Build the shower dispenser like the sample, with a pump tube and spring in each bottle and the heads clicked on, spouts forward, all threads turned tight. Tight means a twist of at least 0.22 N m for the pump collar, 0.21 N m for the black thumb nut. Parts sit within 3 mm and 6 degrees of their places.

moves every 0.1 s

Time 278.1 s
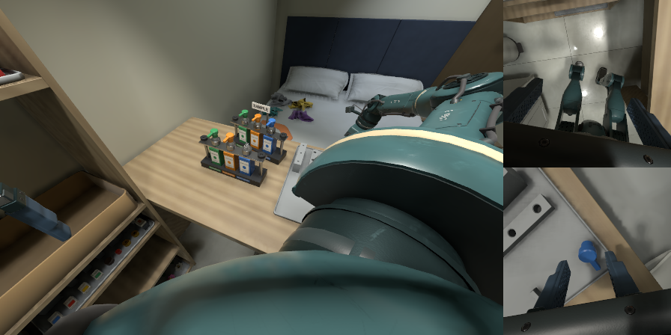C546 R605617398484596522577498564046e598532320 L426558263500600500571500570110e410476194 E455545

R505509495522504515500
R504513497514503509500
R502513499
R500507500501500500500
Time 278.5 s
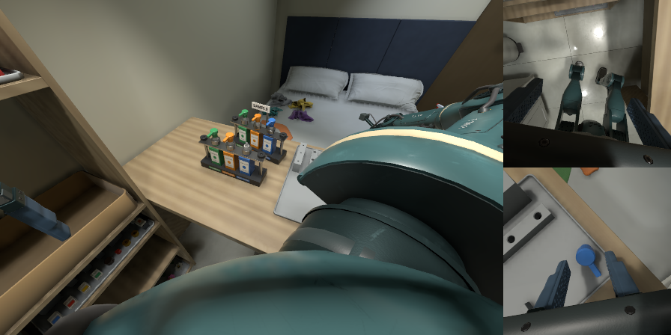C546 R607622396472586543580496560046e603534313 L426557263500600500571500570110e410476194 E455545

hold
R500500499
hold
R500502500
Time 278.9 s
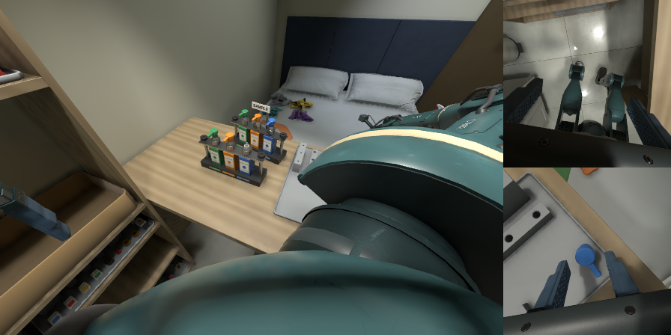C546 R607623396473586543580495560046e603534313 L426557263500600500571500570110e410476194 E455545

R498507500499500500500
R496512501
R495515504
R495515506
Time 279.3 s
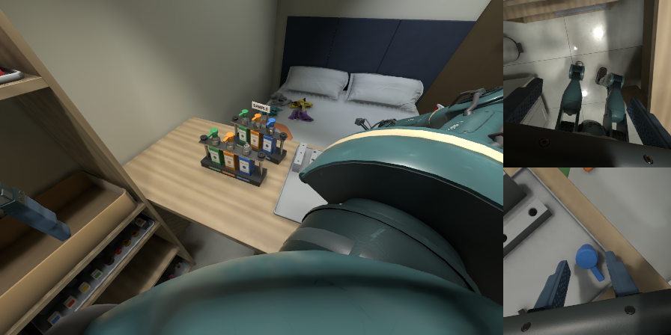C546 R605628397472586542580496560046e602536315 L426557263500600500571500570110e410476194 E455545

R496513507
R497509505
R499505503
hold
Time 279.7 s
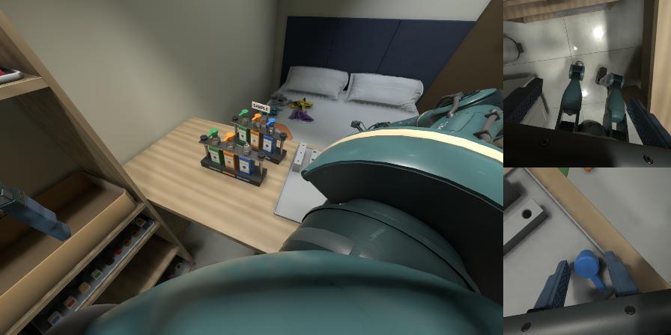C546 R604631399473586542580496560046e600539319 L426557263500600500571500570110e410476194 E455545

R500500500
hold
R500500500500501500473
hold
hold
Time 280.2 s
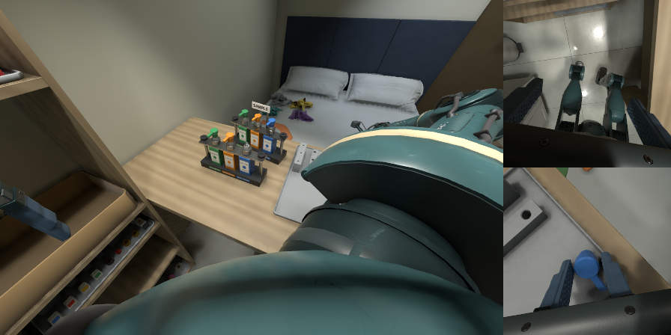C546 R604631399473586543580496559032e600539319 L426557263500600500571500570110e410476194 E455545

hold
hold
hold
R500499499
R500495499
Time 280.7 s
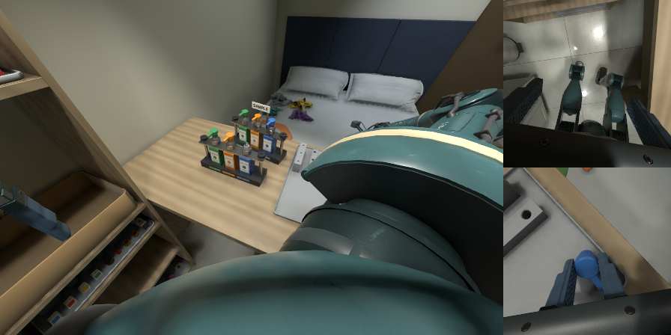C546 R604631399473586543580496559028e600539319 L426557263500600500571500570110e410476194 E455545

R499489500499500501500
R491477502498504500500
R481466504497508499500e506476489
R470462505496512498500e502469491
